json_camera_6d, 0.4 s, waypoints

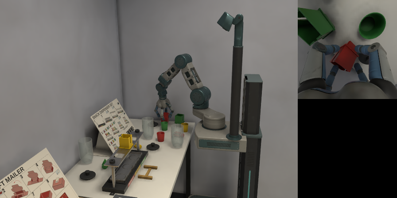R 124 131 2305, 10 86 49, -96 -5 29, 70, tips 0 -44 158, 42 0 158, 0 45 160, -55 0 158. Base. Camera 851, -4 -96 -28
{"arm": {"position": [0.124, 0.131, 2.305], "rotation": [-0.270, 0.500, -0.823, -0.957, -0.046, 0.286], "gripper": 0.070, "thumb": [0.000, -0.044, 0.158], "index": [0.042, 0.000, 0.158], "middle": [0.000, 0.045, 0.160], "ring": [-0.055, 0.000, 0.158]}, "base": [0.000, 0.000, 0.000]}

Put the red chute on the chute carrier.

{"arm": {"position": [0.124, 0.121, 2.302], "rotation": [-0.270, 0.499, -0.823, -0.957, -0.046, 0.285], "gripper": 0.068, "thumb": [0.000, -0.043, 0.158], "index": [0.042, 0.000, 0.158], "middle": [0.000, 0.045, 0.160], "ring": [-0.054, 0.000, 0.158]}, "base": [0.000, 0.000, 0.000]}
